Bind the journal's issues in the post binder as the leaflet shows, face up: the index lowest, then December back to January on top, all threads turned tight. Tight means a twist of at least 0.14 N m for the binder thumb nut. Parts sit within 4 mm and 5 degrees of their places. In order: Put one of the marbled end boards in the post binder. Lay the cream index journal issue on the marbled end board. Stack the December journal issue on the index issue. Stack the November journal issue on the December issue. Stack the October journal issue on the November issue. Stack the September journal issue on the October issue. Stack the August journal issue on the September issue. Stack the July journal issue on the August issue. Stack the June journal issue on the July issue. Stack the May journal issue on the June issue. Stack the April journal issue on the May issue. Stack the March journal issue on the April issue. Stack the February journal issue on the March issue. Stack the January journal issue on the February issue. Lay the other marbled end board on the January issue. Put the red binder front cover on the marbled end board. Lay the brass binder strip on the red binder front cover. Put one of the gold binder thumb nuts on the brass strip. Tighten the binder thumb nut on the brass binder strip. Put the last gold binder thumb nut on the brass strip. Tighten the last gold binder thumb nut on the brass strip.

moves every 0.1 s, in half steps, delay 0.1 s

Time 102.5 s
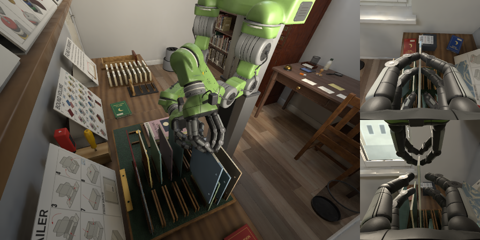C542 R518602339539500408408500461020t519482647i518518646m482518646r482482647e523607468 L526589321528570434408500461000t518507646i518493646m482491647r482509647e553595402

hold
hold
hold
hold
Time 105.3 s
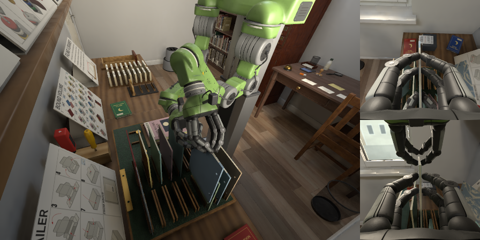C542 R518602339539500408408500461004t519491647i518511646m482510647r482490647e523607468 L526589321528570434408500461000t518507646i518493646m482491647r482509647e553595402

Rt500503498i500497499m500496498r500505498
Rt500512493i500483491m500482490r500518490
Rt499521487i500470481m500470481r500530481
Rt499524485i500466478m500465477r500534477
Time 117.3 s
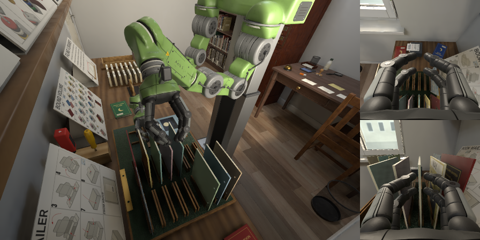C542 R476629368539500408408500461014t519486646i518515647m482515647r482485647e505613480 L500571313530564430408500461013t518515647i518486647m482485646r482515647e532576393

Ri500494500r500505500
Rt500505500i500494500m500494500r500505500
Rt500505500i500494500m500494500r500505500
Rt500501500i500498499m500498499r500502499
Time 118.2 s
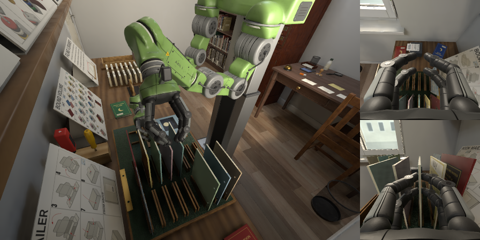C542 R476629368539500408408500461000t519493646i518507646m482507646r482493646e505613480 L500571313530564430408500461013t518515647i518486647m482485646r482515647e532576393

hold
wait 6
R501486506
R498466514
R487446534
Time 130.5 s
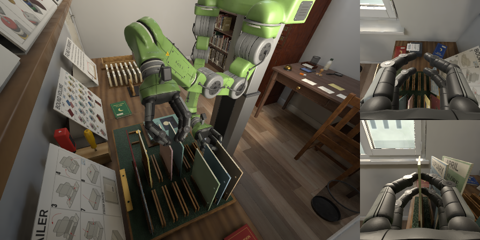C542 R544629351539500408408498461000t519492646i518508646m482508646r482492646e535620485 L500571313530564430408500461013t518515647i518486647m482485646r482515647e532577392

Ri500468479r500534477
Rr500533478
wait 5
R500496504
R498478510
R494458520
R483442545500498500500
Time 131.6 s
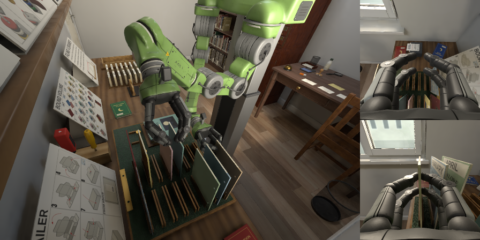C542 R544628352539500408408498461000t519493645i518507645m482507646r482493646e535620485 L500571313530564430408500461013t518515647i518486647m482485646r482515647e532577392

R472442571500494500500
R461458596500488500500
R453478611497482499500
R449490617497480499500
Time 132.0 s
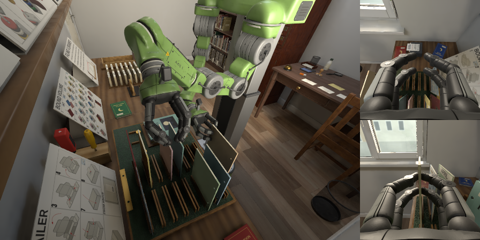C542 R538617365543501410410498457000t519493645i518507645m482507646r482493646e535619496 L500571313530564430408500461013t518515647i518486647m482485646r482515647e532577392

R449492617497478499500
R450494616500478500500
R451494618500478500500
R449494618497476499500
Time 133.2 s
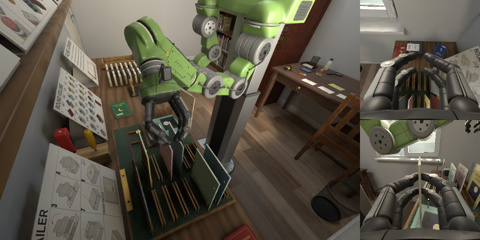C542 R499615434566500425425500434000t519493645i518507645m482507646r482493646e529618511 L500571313530564430408500461013t518515647i518486647m482485646r482515647e532577392

R439512540522508466500
R453516516531512456500
R462520504534514452500m500467479r500534477
R468522497535514452500
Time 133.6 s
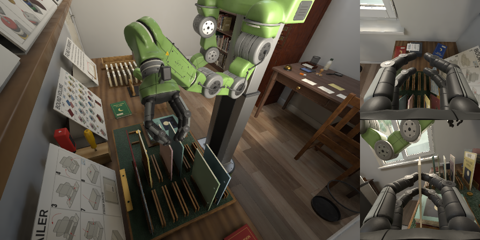C542 R485617444562498422424525439000t519493645i518507645m482507646r482493646e521616511 L500570313530564429408500461013t518515647i518486647m482485646r482515647e532577392

R469524494535514452500
R468528492535514450500
R470534491534514448500
R470540491532512449500
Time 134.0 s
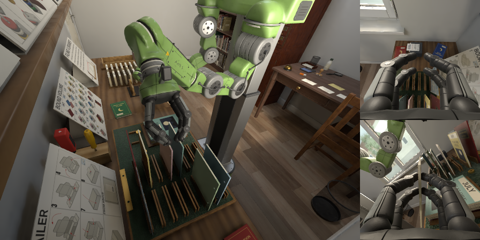C542 R478622442554498416436564458000t519493645i518507645m482507646r482493646e520616512 L500570313530564429408500461013t518515647i518486647m482485646r482515647e532577392

R471546489531512447500
R471552489529512446500
R472554486529510446500
R475552487526510449500
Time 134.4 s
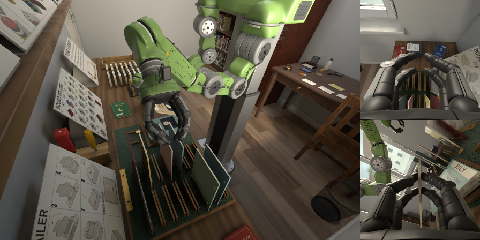C542 R471632439546498411464591480000t519493645i518507645m482507646r482493646e516616511 L500570313530564429408500461013t518515647i518486647m482485646r482515647e532577392

R477546488524510455500
R483536492518508466500
R489522496513504479500
R496510500507502490500
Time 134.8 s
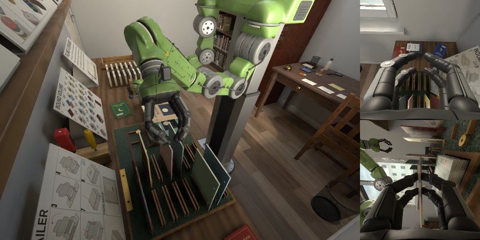C542 R466642437540499408495600497000t519493645i518507645m482507646r482493646e512617510 L500571313530564429408500461013t518515647i518486647m482485646r482515647e532577392

R500500500503502497500
hold
Re488480497
hold
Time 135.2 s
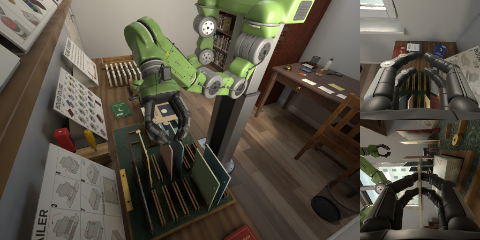C542 R465644436539500408500600500000t519493645i518507645m482507646r482493646e511617510 L500570313530564429408500461013t518515647i518486647m482485646r482515647e532577392

hold
R510498483
R519498463500498500500
R522498455
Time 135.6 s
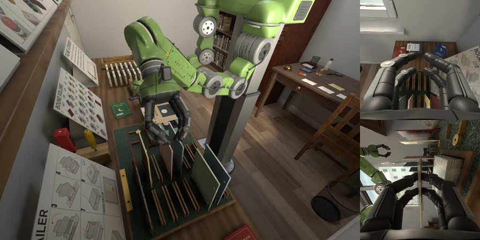C542 R466644434539500408500600500000t519493645i518507645m482507646r482493646e512616509 L500570313530564429408500461013t518515647i518486647m482485646r482515647e532577392

R519500459
R513506475
R507512490502500499500
R502514499503500501500
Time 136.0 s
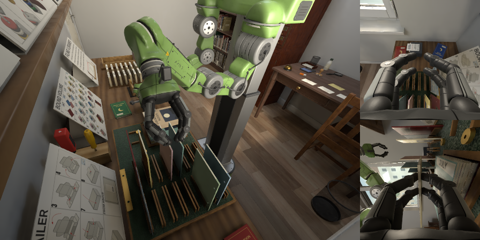C542 R469644426540501408500600501000t519493645i518507645m482507646r482493646e513617507 L500571313530564430408500461013t518515647i518486647m482485646r482515647e532577392

R501516502505500502500
R503518501511500504500
R504518498517500508500
R504516498518500507500
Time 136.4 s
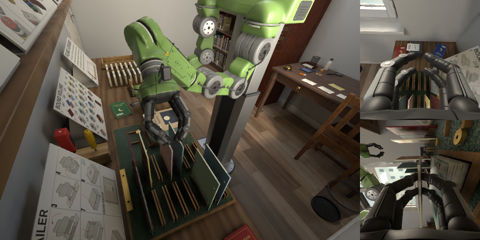C542 R469648426540505409498600505000t519493645i518507645m482507646r482493646e512617507 L500571313530564429408500461013t518515647i518486647m482485646r482515647e532577392

R503512501514500507500
R503508501508500503500
Re497484497
hold
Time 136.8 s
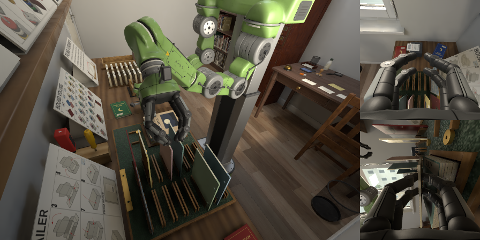C542 R469652426540517410493599515000t519493645i518507645m482507646r482493646e514617507 L500570313530564429408500461013t518515647i518486647m482485646r482515647e532577392

R501498502500500500500
Rt500518491i500475486m500474486r500527484
Rt500506497i500491496m500491496r500510495
R503498501t500499500i500501500m500501500r500499500
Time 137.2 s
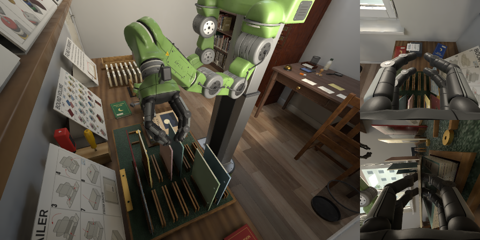C542 R469652426540517410493599516000t519493645i518507645m482507646r482493646e513616507 L500571313530564429408500461013t518515647i518486647m482485646r482515647e532577392

Rt500499500i500501500r500499500
R503498501t500499500i500501500m500501500r500499500
Rt500498500i500502500m500502500r500499500
Rt500497499i500503499m500503499r500497499
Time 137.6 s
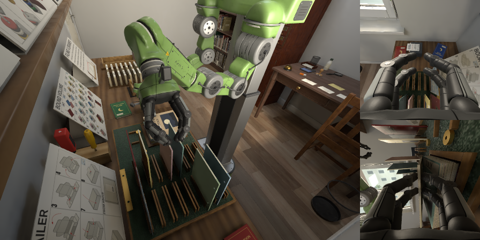C542 R469651426540517410493599515003t519490646i518510646m482510646r482490647e513616506 L500570313530564429408500461013t518515647i518486647m482485646r482515647e532577392

Rt500497499i500504499m500504499r500497499
Rt500499500i500504500m500504500
Ri500504501m500504501r500499500
Ri500504501m500504501
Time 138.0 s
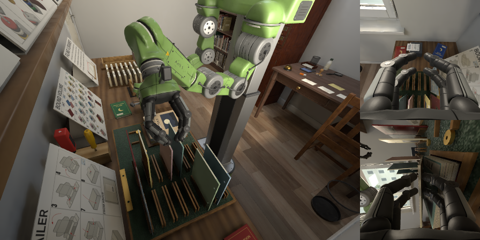C542 R469651426540517410493599515007t519488646i518511645m482511645r482487646e513616506 L500570313530564429408500461013t518515647i518486647m482485646r482515647e532577392

R501500502i500504501m500504501
R502496504i500504501m500504501
R502496504i500504501m500504501
R501496506
R496496517m500502501
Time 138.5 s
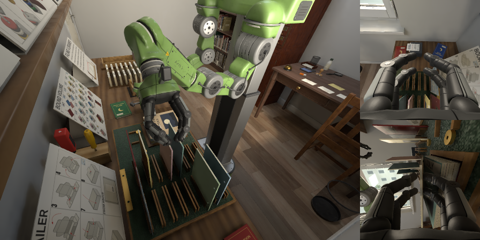C542 R469651426540517410493599515010t519488646i518514645m482514646r482487646e514615507 L500571313530564429408500461013t518515647i518486647m482485646r482515647e532577392

R491498528
R487498534i500499500
R487494534i500497500m500498500
R488474527497500503500m500497499
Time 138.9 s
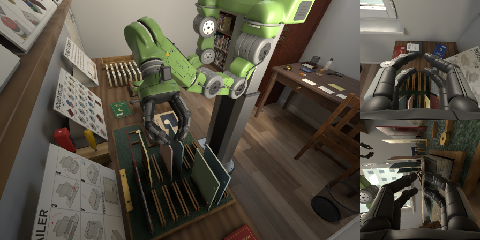C542 R467650431540517410493599515012t519488646i518515646m482516647r482487646e513615508 L500570313530564429408500461013t518515647i518486647m482485646r482515647e532577392

R491454515491500508500t500499500m500498499r500499500
R489444500476498519500t500498501i500500501r500498501
R487442486464496531500i500501500m500501500
R484446470459496542500
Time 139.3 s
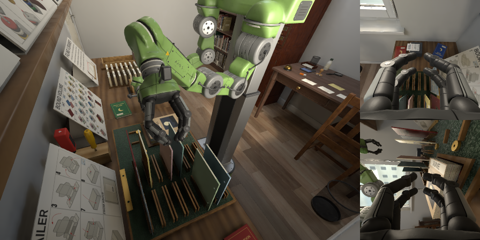C542 R464641433539510408483599504011t519487646i518514646m482514646r482486646e512614509 L500570313530564429408500461013t518515647i518486647m482485646r482515647e532577392

R484454454461496550500t500499500i500501500r500499500
R485462441465498555500
R485466430469500559500
R488472424474500560500
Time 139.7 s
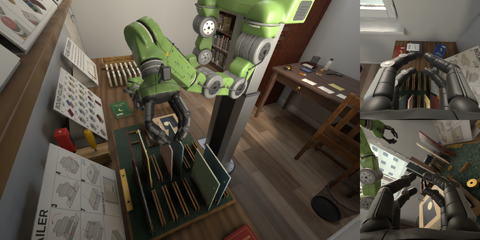C542 R460632423540500408449583478013t519486647i518514646m482515646r482485646e508614505 L500571313530564429408500461013t518515647i518486647m482485646r482515647e532577392

R491474419474502560500
R496482408474502560500
R503490394474502560500
R511500381476502559500
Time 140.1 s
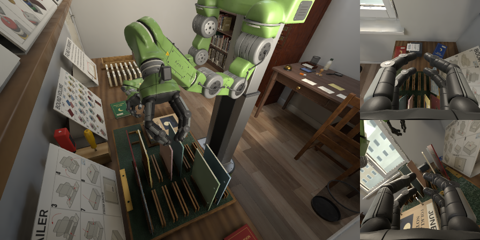C542 R459627404540499408420549465013t519485647i518514646m482515646r482485646e502613497 L500570313530564429408500461013t518515647i518486647m482485646r482515647e532577392

R516506377477502556500
R519506385481502550500
R520506397485502540500
R521504419490502526500
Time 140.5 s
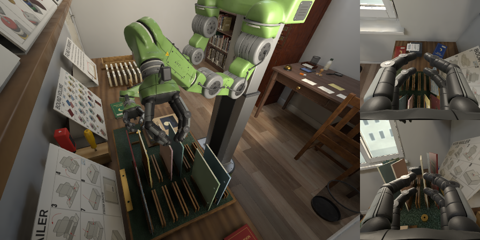C542 R461628379540499408409510460013t519485647i518514646m482515646r482485646e497609484 L500571313530564429408500461013t518515647i518486647m482485646r482515647e532577392

R521502438495502513500
R521502454
R518500466501502502500
R512498482
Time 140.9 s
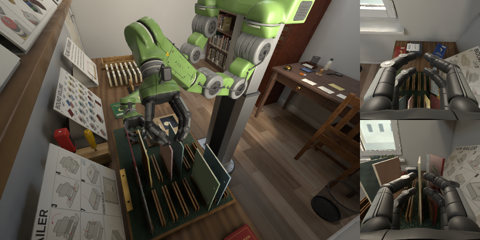C542 R465629366540499408408500460013t519485647i518514646m482515646r482485646e494604474 L500571313530564429408500461013t518515647i518486647m482485646r482515647e532577392

hold
hold
R502498504
Rt500503500i500498500m500498500r500502500
Rt500505500i500496500m500496500r500505500
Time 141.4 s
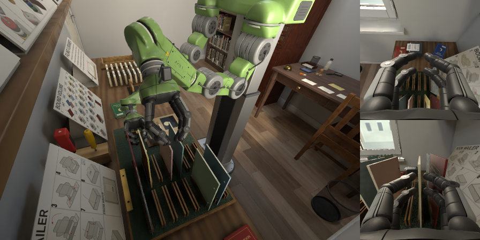C542 R466629364539500408408500461013t519485647i518514646m482515646r482485646e495603472 L500571313530564430408500461013t518515647i518486647m482485646r482515647e532577392

Ri500495500
Rt500505500i500495500m500496500r500505500
Rt500505500i500495500m500496500r500505500
Rt500505500i500495500m500496500r500505500
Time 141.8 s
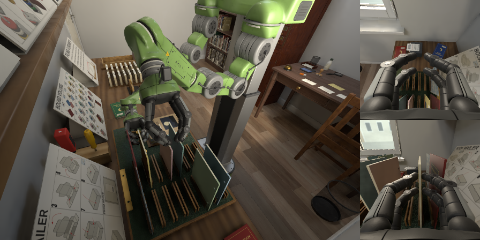C542 R466629364539500408408500461003t519491647i518510647m482511646r482490647e495603472 L500571313530564430408500461013t518515647i518486647m482485646r482515647e532577392

Rt499500500i500500499m500498500r500501500
Rt500510495i500485493m500487494r500513493
Rt500519489i500472484m500474485r500526485
Rt500526484i500464476m500466477r500534476
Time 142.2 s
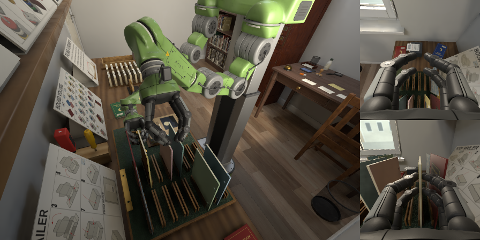C542 R466629364539500408408500461000t519493647i518509646m482509646r482492646e495603472 L500571313530564430408500461013t518515647i518486647m482485646r482515647e532577392

Ri500465477m500467478r500533478
Rt500524485
hold
hold
hold
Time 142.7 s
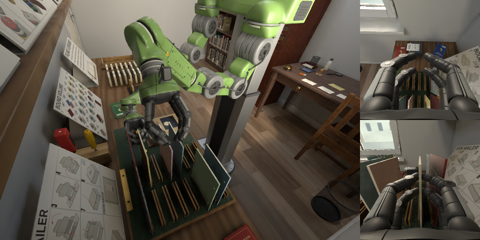C542 R466629364539500408408500461000t519494646i518508646m482508645r482493646e495603472 L500571313530564430408500461013t518515647i518486647m482485646r482515647e532577392

hold
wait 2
R502494505
R499476512
R493454523
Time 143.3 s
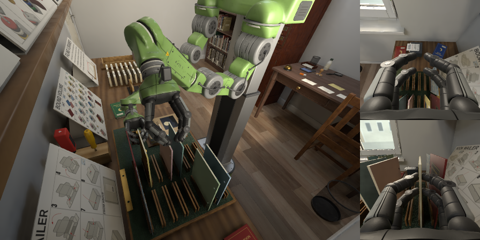C542 R466628364539500408408500461000t519494646i518508646m482508645r482493645e495603472 L500571313530564430408500461013t518515647i518486647m482485646r482515647e532577392

R482436549
R472430576 L505500507
R461446600 L516512511
R453468617 L529528516
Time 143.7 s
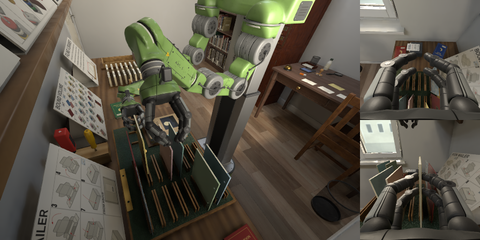C542 R461616375539501408408500461000t519494646i518508646m482508645r482493645e497606480 L501571313530564430408500461013t518515647i518486647m482485646r482515647e532577393

R450486625 L546552521
R450492625 L560570526
R450496625 L571580528
R449496623499498498500 L576584530
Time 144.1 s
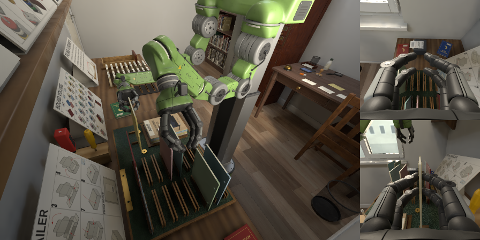C542 R451613401539501408408500461000t519494646i518508646m482508645r482493645e496609492 L510583317530564429408500461013t518515647i518486647m482485646r482515647e540588397

R457500620502498490500 L577586532
R470506610506498480500 L573584531
R495514579514500463500 L559574524
R519520544521500449500 L542564516
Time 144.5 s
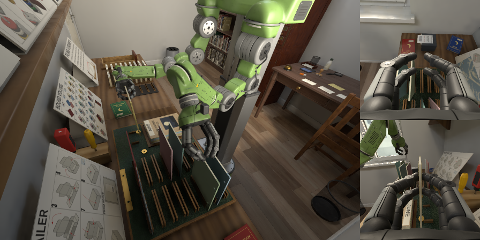C542 R443614424539500408408510461000t519494646i518508646m482508645r482493645e493609502 L526601323530564429408500461013t518515647i518486647m482485646r482515647e555603406

R533524525526498440500 L526554508
R536524521525498439500 L512550503
R536530521525500439500 L504542500
R536536521525500439500 L501534502
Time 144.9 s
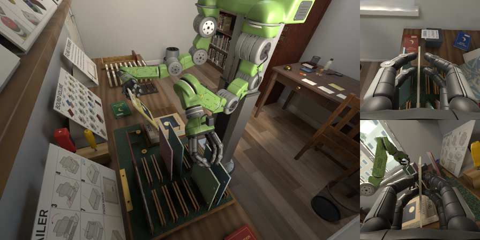C542 R449619429539500408422554467000t519494646i518508646m482508645r482493645e498611506 L530612325530564429408500461013t518515647i518486647m482485646r482515647e562611411

R536542521525498439500 L501518502
R537550519524498439500
R538556516524500439500 L503498501
R539560514526500440500
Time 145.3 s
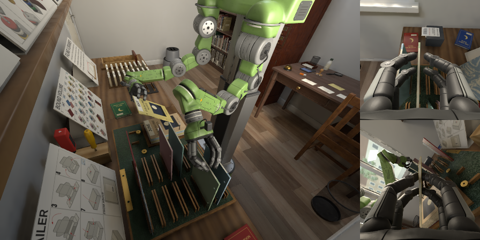C542 R456629433539500408454587480000t519494646i518508646m482508645r482493645e505614508 L530616325530564429408500461013t518515647i518486647m482485646r482515647e563613412

R537560514525500443500
R533554511521500449500
R526540508515500460500
R518526507510498474500
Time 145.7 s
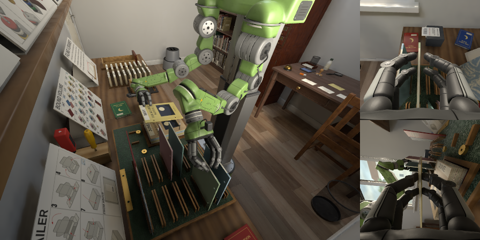C542 R463641436539500408491600496000t519494646i518508646m482508645r482494645e510616509 L530616325530564429408500461013t518515647i518486647m482485646r482515647e564613412

R509512505505498487500
Re493478499
Re493478499
hold
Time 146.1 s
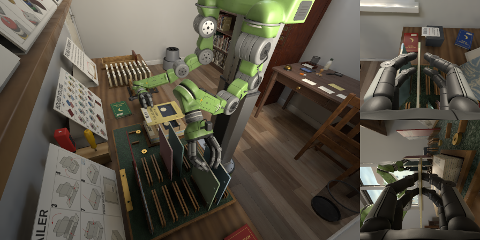C542 R465644436540500408500600500000t519494646i518508646m482508645r482493645e510616510 L530616325530564429408500461013t518515647i518486647m482485646r482515647e564613412

R503498501500500500500
R504498498 Lt500496500i500503500m500502500r500497500
R510496483 Lt500494500i500505500m500504500r500495500
R517496464r500532479 Li500505500m500505500r500495500
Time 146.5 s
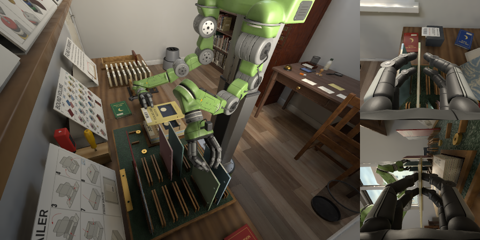C542 R465644436540500408500600500000t519494646i518508646m482508645r482494645e510615509 L530616325530564429408500461011t518513647i518486647m482486646r482514647e564613412

R521498458 Lt500494500i500506500m500505500r500495500
R518500461501500502500 Lt500494500i500506500m500505500r500495500
R512506477 Li500506500m500505500r500495500
R505510491 Lt500499499i500502499m500501499r500498499
